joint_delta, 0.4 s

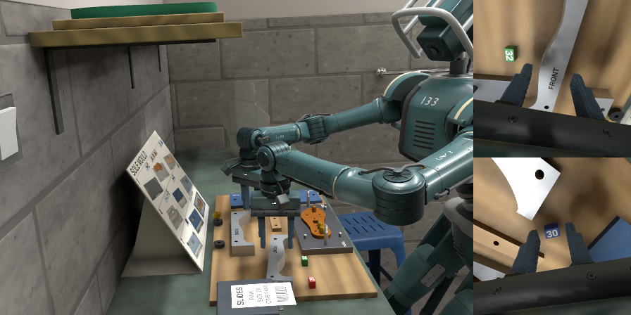R joints 69 26 -68 77 -112 97 0, 543 -144 43, 1 0 -100, 72 -69 1, 35. L joints 76 34 -77 90 -102 95 135, 502 155 68, 0 0 -100, 99 -15 0, 52. Torso joints 343. Base. Camera 600 1147 547, -1 -97 -26, -100 3 -5

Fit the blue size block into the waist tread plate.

R496499498497497494498500 B500500500
